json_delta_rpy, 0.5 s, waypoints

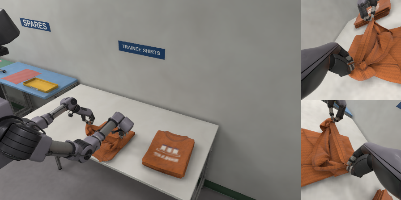R 652 -147 917, 5 6 -100, 66 75 8, 0, tips 15 41 123, 21 56 125, 5 57 125, -11 51 122, -29 52 110. L 645 135 917, 6 -5 -100, -73 68 -8, 0, tips 16 -47 121, 22 -59 126, 5 -57 126, -11 -50 122, -29 -52 109. Base. Camera -209 -845 1900, 74 41 -53, 50 -87 2

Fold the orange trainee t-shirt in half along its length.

{"right": {"position": {"x": 1.2, "y": -0.5, "z": 0.6}, "rotation": {"roll": 0.2, "pitch": -0.4, "yaw": 0.1}, "thumb": {"thumb_x": 3.2, "thumb_y": 25.4, "thumb_z": -12.4}, "index": {"index_x": -0.9, "index_y": -14.4, "index_z": -6.7}, "middle": {"middle_x": 0.0, "middle_y": -8.5, "middle_z": -3.9}, "ring": {"ring_x": -0.2, "ring_y": 0.8, "ring_z": 0.0}, "little": {"little_x": -0.4, "little_y": 0.8, "little_z": 0.0}}, "left": {"position": {"x": 1.5, "y": 0.0, "z": 0.2}, "rotation": {"roll": -0.2, "pitch": 0.2, "yaw": -0.3}, "thumb": {"thumb_x": 2.4, "thumb_y": -20.2, "thumb_z": -10.4}, "index": {"index_x": -1.9, "index_y": 19.9, "index_z": -8.3}, "middle": {"middle_x": 0.0, "middle_y": 9.0, "middle_z": -4.2}, "ring": {"ring_x": -0.2, "ring_y": -1.5, "ring_z": -0.2}, "little": {"little_x": -0.3, "little_y": -0.4, "little_z": 0.0}}, "base": {"forward": 138.0, "left": 6.1, "turn_left": -0.1}}
